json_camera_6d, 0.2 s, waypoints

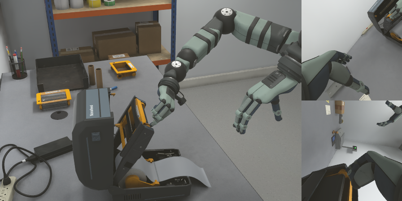R 4 65 1036, -65 75 -10, 32 16 -93, 0, tips 18 37 67, 14 40 105, 5 36 63, -8 33 56. L 230 43 770, 1 88 48, 96 -15 25, 81, tips 13 10 103, 18 -89 104, 3 -89 105, -11 -90 102. Camera 844, -1 -88 -48
{"right": {"position": [0.004, 0.065, 1.036], "rotation": [0.688, 0.638, 0.346, 0.323, 0.158, -0.933], "gripper": 0.000, "thumb": [0.018, 0.037, 0.067], "index": [0.014, 0.040, 0.105], "middle": [0.005, 0.036, 0.063], "ring": [-0.008, 0.033, 0.056]}, "left": {"position": [0.230, 0.043, 0.770], "rotation": [-0.293, -0.458, 0.839, 0.956, -0.153, 0.250], "gripper": 0.081, "thumb": [0.013, 0.010, 0.103], "index": [0.018, -0.089, 0.104], "middle": [0.003, -0.089, 0.105], "ring": [-0.011, -0.090, 0.102]}}

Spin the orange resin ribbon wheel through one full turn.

{"right": {"position": [0.000, 0.070, 1.037], "rotation": [0.688, 0.638, 0.346, 0.323, 0.157, -0.933], "gripper": 0.000, "thumb": [0.018, 0.037, 0.067], "index": [0.014, 0.041, 0.105], "middle": [0.005, 0.036, 0.063], "ring": [-0.008, 0.033, 0.056]}, "left": {"position": [0.230, 0.043, 0.770], "rotation": [-0.293, -0.458, 0.839, 0.956, -0.152, 0.250], "gripper": 0.081, "thumb": [0.013, 0.010, 0.103], "index": [0.018, -0.089, 0.104], "middle": [0.003, -0.089, 0.105], "ring": [-0.011, -0.090, 0.102]}}
